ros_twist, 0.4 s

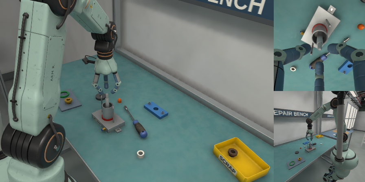R 342 191 1035, 0 0 -100, 100 -4 0, 36, tips 0 -26 147, 22 13 146, -23 13 146. Base. Camera -145 -513 1591, 57 61 -55, 74 -67 3

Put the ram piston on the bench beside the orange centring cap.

twist: {linear: {x: 0.000, y: 0.000, z: -0.094}, angular: {x: 0.00, y: 0.00, z: 0.00}}
gripper: {position: 0.036}
thumb: {thumb_x: 0.000, thumb_y: 0.000, thumb_z: 0.000}
index: {index_x: 0.000, index_y: 0.000, index_z: 0.000}
middle: {middle_x: 0.000, middle_y: 0.000, middle_z: 0.000}
cmd_vel: {linear: {x: 0.000, y: 0.000}, angular: {z: 0.000}}
